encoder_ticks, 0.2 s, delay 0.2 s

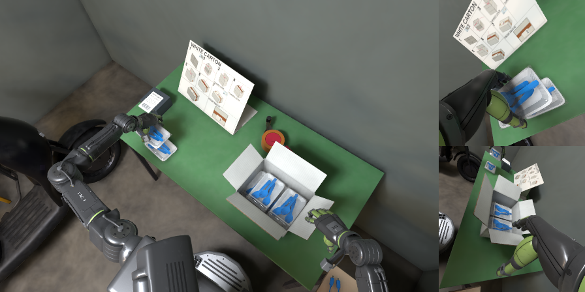R joints 89 78 -83 113 110 -62 -28, 417 -274 268, 0 1 -100, 50 87 1, 96, tips 15 -15 122, 21 106 124, 4 109 124, -13 109 120, -28 107 100. L joints 60 83 -71 84 84 -45 -7, 472 546 140, -6 14 -99, -99 12 7, 96, tips 16 12 123, 21 -106 124, 4 -108 124, -13 -103 121, -28 -101 104. Torso joints 450. Base. Camera 107 -160 1311, 35 30 -89, 55 -84 -7
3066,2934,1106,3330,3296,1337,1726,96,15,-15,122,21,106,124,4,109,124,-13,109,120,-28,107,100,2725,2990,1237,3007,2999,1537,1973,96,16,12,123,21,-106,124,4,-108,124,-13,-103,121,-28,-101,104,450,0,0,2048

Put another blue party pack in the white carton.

3066,2935,1106,3330,3296,1338,1726,96,15,-15,121,21,109,122,4,109,124,-13,109,120,-29,107,101,2733,2989,1247,3030,3006,1514,1968,89,15,7,124,21,-99,126,4,-108,124,-13,-102,121,-28,-101,104,450,0,0,2048
